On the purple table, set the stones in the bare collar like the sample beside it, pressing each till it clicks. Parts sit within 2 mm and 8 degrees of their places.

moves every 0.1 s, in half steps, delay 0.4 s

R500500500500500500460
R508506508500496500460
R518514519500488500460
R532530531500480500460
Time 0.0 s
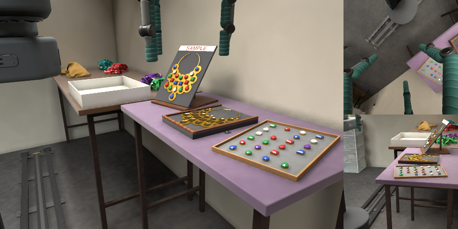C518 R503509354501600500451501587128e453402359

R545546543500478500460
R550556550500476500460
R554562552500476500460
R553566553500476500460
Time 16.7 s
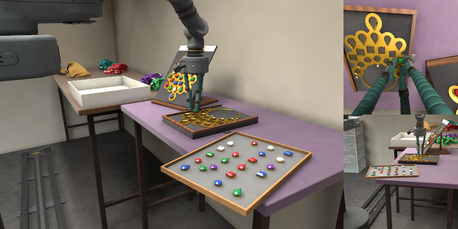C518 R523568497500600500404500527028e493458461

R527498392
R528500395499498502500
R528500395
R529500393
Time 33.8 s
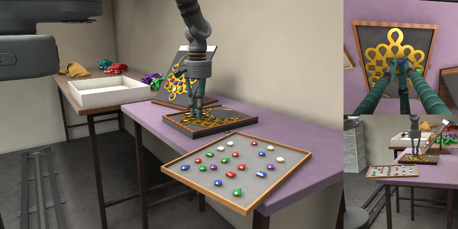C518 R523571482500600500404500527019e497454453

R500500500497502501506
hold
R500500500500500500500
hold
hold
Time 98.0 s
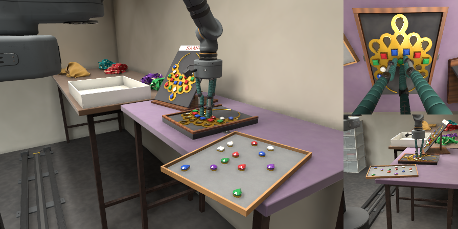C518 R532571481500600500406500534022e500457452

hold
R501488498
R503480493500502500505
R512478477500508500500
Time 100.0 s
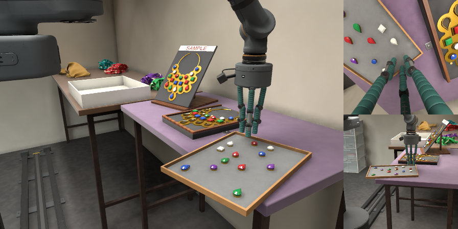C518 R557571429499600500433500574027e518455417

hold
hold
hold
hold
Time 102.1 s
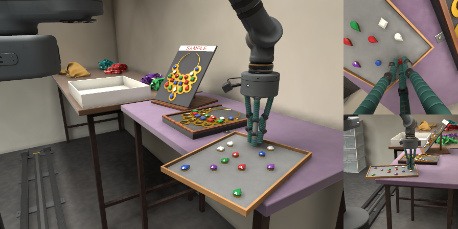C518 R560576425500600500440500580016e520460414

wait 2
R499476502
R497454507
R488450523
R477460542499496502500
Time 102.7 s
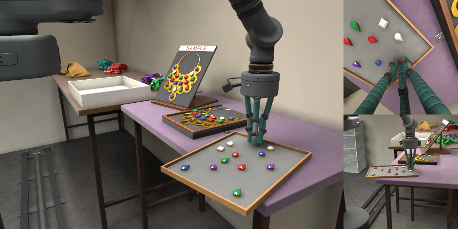C518 R560576425500600500440500580016e520460414

R468472569
R458482587497496501500
R454492596498494499500
R454498596500494500500
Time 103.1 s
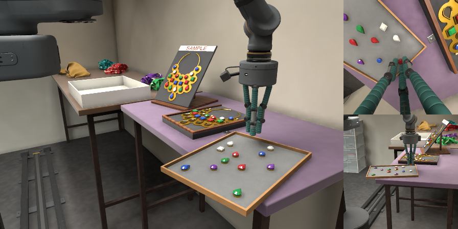C518 R558567428500600501440500580016e518454415

R455500594502494501500
R455500594502494501500
R454500596
R454500596500496500500
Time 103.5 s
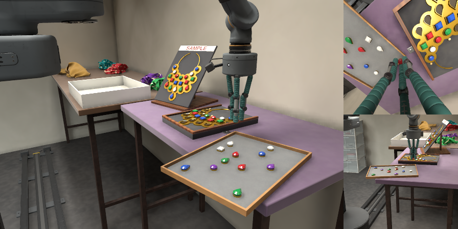C518 R548564449500600499437501577016e511449431

R454500596500494500500
R457502590500494500500
R466504574500494500500
R474506556
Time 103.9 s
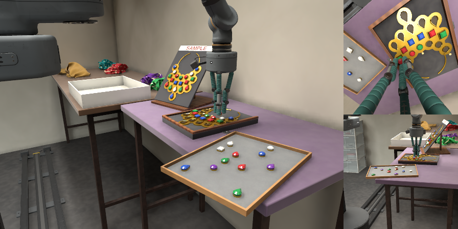C518 R539564470500600500434500575016e504450445

R484510532502496501500
R493512517503496499500
R499514506
R499516502
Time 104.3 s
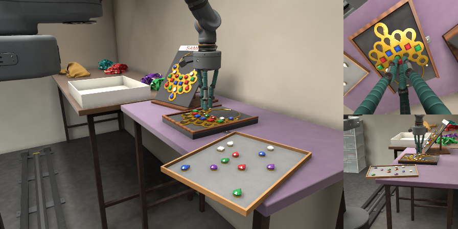C518 R531565487500600499431501572016e497453456

R500512500
hold
R500500500
hold
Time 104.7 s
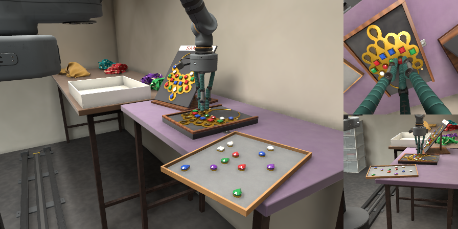C518 R530568489500600500430500571016e497456458

hold
R502506501
R502512501
R500516500
R500516500
R502516501
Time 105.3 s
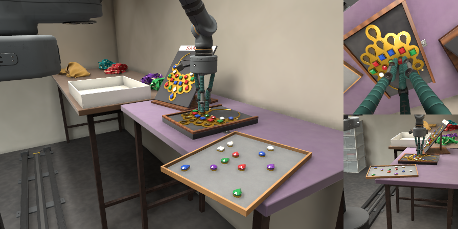C518 R530568489500600500430500571016e497456458

R500520500
R500522500
hold
hold
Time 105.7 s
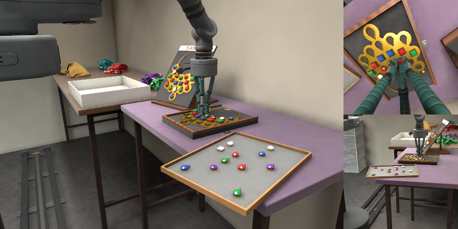C518 R530571489500600500430500571016e497459458

R500510500499500502508
R500502500499500502510
R500500500498500499506
hold
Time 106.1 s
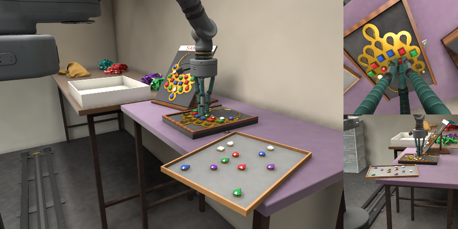C518 R530571489501600501430500571016e497459458

R500498500500500500500
hold
hold
hold
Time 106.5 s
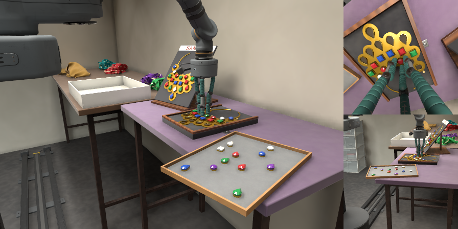C518 R530571489500600500430501571023e497459458

hold
hold
hold
R502488496
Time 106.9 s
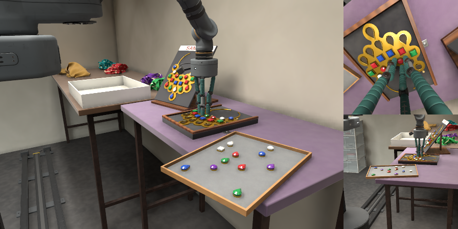C518 R530571489500600500430500571023e497459458

R502478490500500500505
R508476475
R515482456e514478462
R528486431
R533492408
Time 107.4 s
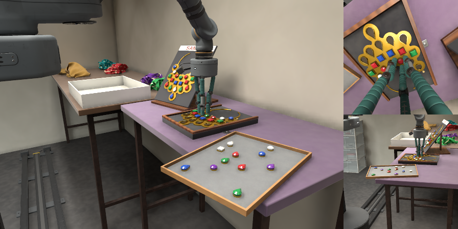C518 R530570488500600500430500571023e497456457

R537496400502500501500
R534498401
R536500402
R537500400500498500500
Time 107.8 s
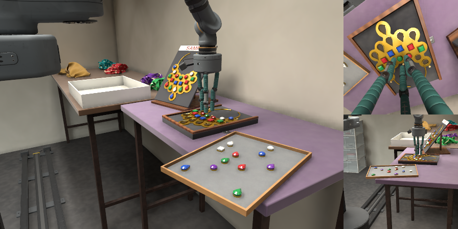C518 R534566477501600500430500571028e502451447

R537500400
R534500401
R536504402
R536510402501500498500
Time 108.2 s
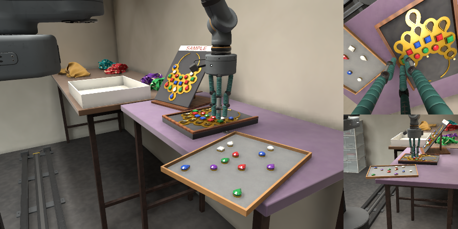C518 R542566455500600501430500571028e509448432

R536516402
R534518401
R531518413
R529518428
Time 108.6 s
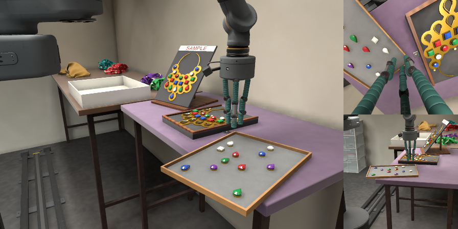C518 R550566434501600501429500571028e515448417

R520514450
R512508468
R505504485
R502502494
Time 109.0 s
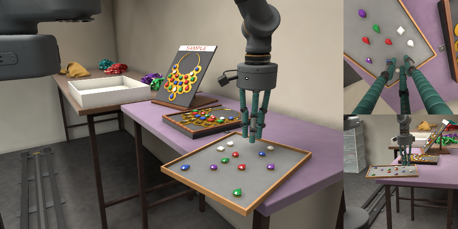C518 R556569416501600502429500571028e518451406

hold
hold
R500500500500498500500
hold
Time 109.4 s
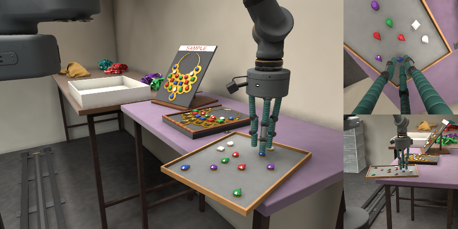C518 R559572408501600501429500570028e520454400

hold
hold
R500510500
R501520498
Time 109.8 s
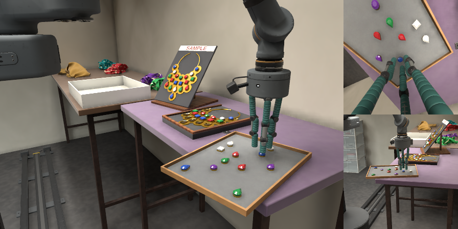C518 R559572407501600501428500570028e520454400

R502520496
R501512498
R500506500501498498500
hold
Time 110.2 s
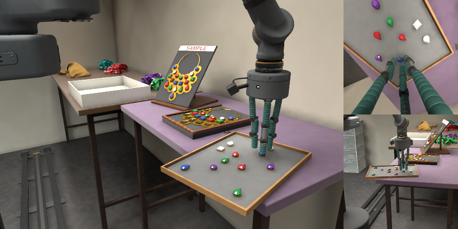C518 R559573407501600501428500570028e520454400

R500500500500500500500
R500500500500500500483
hold
hold
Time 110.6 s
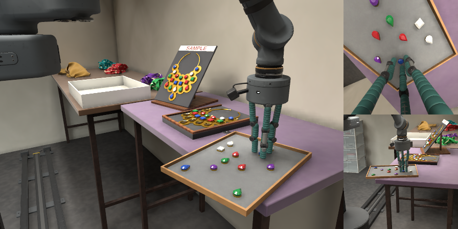C518 R559576407502600502428500569028e521457400

hold
hold
hold
R500500500500500500493
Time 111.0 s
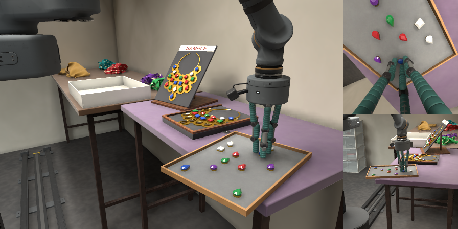C518 R559576407502600502428500569017e521456400

hold
hold
hold
R499476502
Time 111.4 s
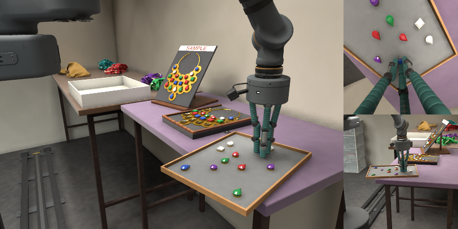C518 R559576407502600502428500569016e521456400

R498454510
R493448527
R487458549
R481472579
R475482598499502502500
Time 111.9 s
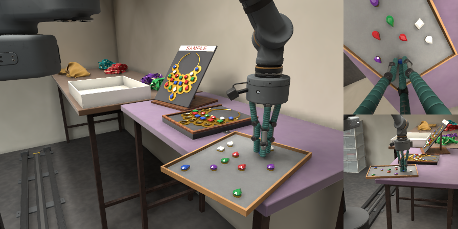C518 R559574407502600502428500569016e520455400

R470492609
R472496610
R473500608
R471502607
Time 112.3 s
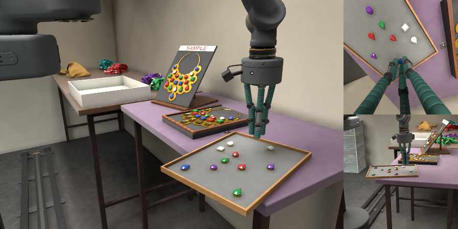C518 R556564420502600502428500569016e516447411

R472500610
R472500610
R473500608
R473500608
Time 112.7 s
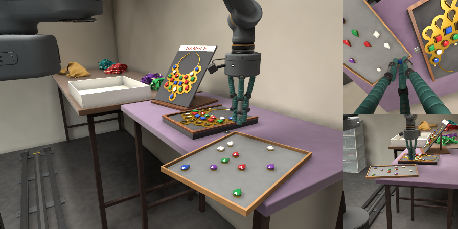C518 R550564444501600501429500570016e511448428

R473502608
R473502608501500498500
R472500610
R474500606
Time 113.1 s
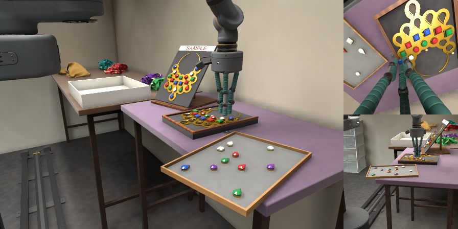C518 R544564468501600501429500570016e505452444

R478504586
R486508564
R492510538
R496512520
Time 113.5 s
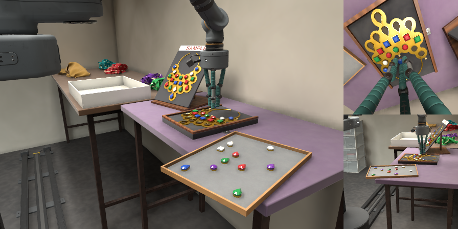C518 R538564491502600501429500570016e498461458

R500514509
R501516503500500500500
R500512500
hold
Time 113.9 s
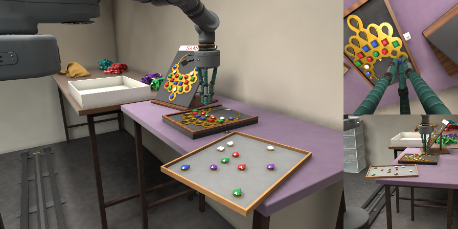C518 R535565503502600501429500570016e495469464

hold
hold
R503506499
R503512499
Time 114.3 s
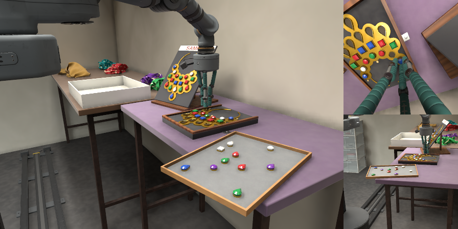C518 R534568504502600501429500570016e494471465

R503514499
R500516500
R500518500
R500520500
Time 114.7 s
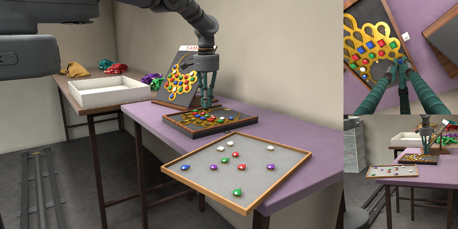C518 R535569504502600501429500570016e495473465

hold
R500520500
hold
hold
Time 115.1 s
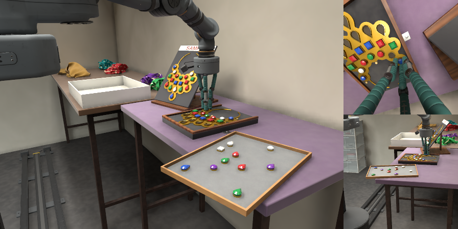C518 R535571504502600502429500570016e495475465

R500510500500500500508
R500500500499500502510
R500498500499500502506
hold
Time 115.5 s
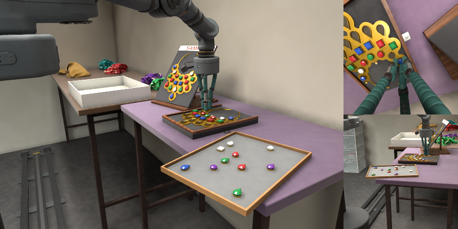C518 R535571504502600502429500570016e494476465

hold
hold
hold
hold
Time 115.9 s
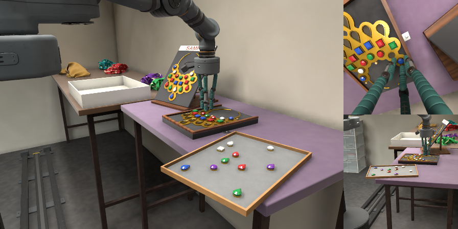C518 R535571504501600501429500570022e495475465

hold
R501490498
R503480493500502500505
R508478475500506500500
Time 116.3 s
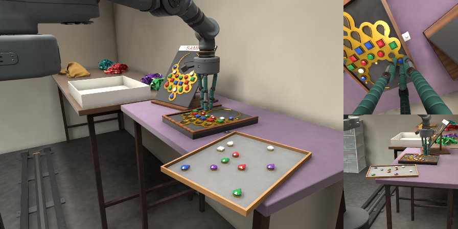C518 R535571504501600501429500570023e495475465

R516480457500510500500
R527486433500512500500
R533492414499514502500
R535496404499516502500
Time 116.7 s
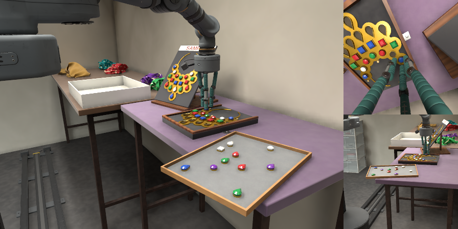C518 R536568502502600501430500572028e496469463

R535498404499516502500
R536500407499514502500
R536500407499514502500
R537500405498516499500
